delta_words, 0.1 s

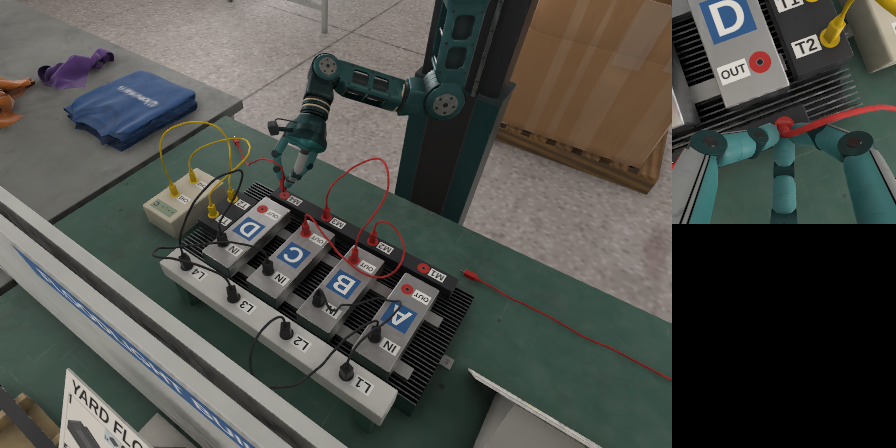R -91 636 713, -38 89 -26, -13 23 97, 2, tips 0 -13 150, 12 7 151, -1 1 149. Base. Camera 769, 2 74 67, 100 -3 0

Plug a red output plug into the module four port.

R right 0 tipaway 0 open 3t501519488i478480481m510493493 B500500500
